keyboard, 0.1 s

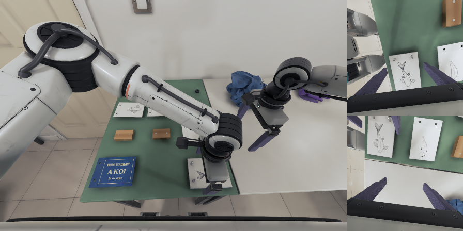R 283 421 265, 0 100 0, -4 0 100, 128. L 106 471 136, 1 100 1, -3 -1 100, 128. Base. Head 0 50. Camera 509, 0 77 64, 100 0 0

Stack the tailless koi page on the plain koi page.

L> a10 r13 w9
